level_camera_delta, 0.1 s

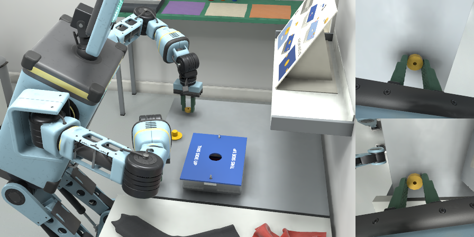R -103 1012 1234, 0 100 0, 100 0 1, 28. L 18 1011 1678, 0 100 0, -94 0 35, 28. Base. Camera 1041, -1 53 85, 100 2 0

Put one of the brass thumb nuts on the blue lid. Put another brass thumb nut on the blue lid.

R505475497499499500494 L504475489499501500493 B500500500
